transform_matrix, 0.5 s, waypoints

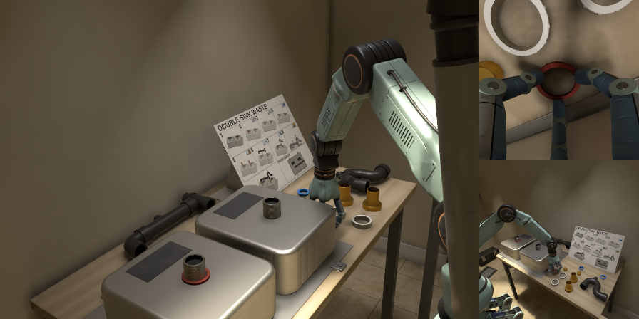R 444 -271 15, 0 0 -100, -60 80 0, 44, tips 0 -30 146, 26 15 146, -26 15 146. Base. Camera -203 742 725, 64 -66 -39, -73 -68 -5
matrix: -0.804 -0.595 0.002 0.444 -0.595 0.804 -0.001 -0.271 -0.001 -0.002 -1.000 0.015; gripper: 0.044; thumb: 0.000 -0.030 0.146; index: 0.026 0.015 0.146; middle: -0.026 0.015 0.146
base: 0.000 0.000 0.000

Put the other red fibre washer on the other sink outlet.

matrix: -0.804 -0.595 0.002 0.444 -0.595 0.804 -0.001 -0.270 -0.001 -0.002 -1.000 0.045; gripper: 0.029; thumb: 0.000 -0.019 0.142; index: 0.013 0.007 0.140; middle: -0.013 0.007 0.140
